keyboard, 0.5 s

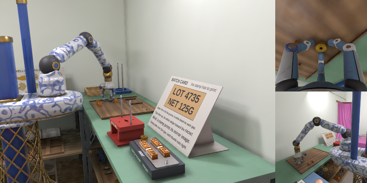R -236 399 1806, 0 100 1, -42 0 91, 44, tips 0 -30 147, 26 15 147, -26 15 147. Base. Camera 422, -1 18 98, 100 3 0

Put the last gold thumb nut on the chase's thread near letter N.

> x23 thumb 0 9 -1 index -8 -5 0 middle 8 -4 0
